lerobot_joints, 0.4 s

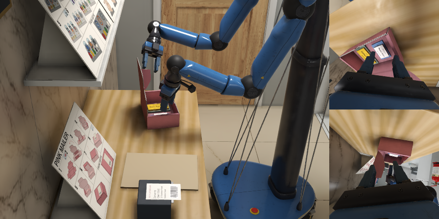R joints 17 19 86 57 -100 -107, 576 -176 148, 21 79 -57, -92 -3 -39, 50. L joints -10 16 98 12 -105 -23, 538 90 99, 12 -22 -97, 61 79 -11, 50. Torso joints 715. Base. Camera 795 1629 1061, -13 -83 -53, -99 15 1
{"right_j1.pos": 17.1, "right_j2.pos": 18.9, "right_j3.pos": 86.2, "right_j4.pos": 56.6, "right_j5.pos": -100.2, "right_j6.pos": -106.6, "right_grip.pos": 53, "left_j1.pos": -10.0, "left_j2.pos": 15.8, "left_j3.pos": 98.3, "left_j4.pos": 12.0, "left_j5.pos": -104.8, "left_j6.pos": -23.0, "left_grip.pos": 53, "t1.pos": 715.1, "forward.pos": 0.0, "left.pos": 0.0, "turn_left.pos": 0.0}

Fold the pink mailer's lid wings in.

{"right_j1.pos": 14.2, "right_j2.pos": 19.1, "right_j3.pos": 86.6, "right_j4.pos": 56.4, "right_j5.pos": -97.8, "right_j6.pos": -105.1, "right_grip.pos": 53, "left_j1.pos": 0.2, "left_j2.pos": 15.5, "left_j3.pos": 95.3, "left_j4.pos": 26.2, "left_j5.pos": -104.8, "left_j6.pos": -63.4, "left_grip.pos": 53, "t1.pos": 715.1, "forward.pos": -0.1, "left.pos": 0.0, "turn_left.pos": 0.0}
